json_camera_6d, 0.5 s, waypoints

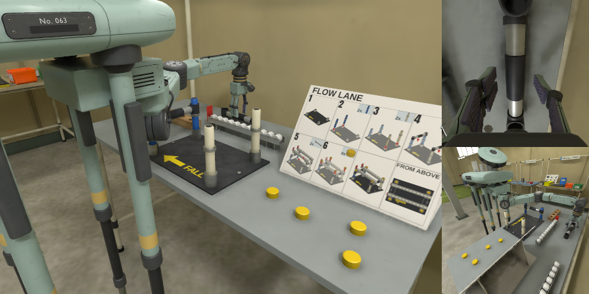R 91 -173 1419, 2 91 42, 73 -30 62, 60. Base. Camera 485, -2 -91 -42
{"arm": {"position": [0.091, -0.173, 1.419], "rotation": [-0.684, -0.298, 0.666, 0.729, -0.300, 0.615], "gripper": 0.060}, "base": [0.000, 0.000, 0.000]}

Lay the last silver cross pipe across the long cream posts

{"arm": {"position": [0.092, -0.151, 1.429], "rotation": [-0.685, -0.286, 0.670, 0.728, -0.302, 0.615], "gripper": 0.060}, "base": [0.000, 0.000, 0.000]}
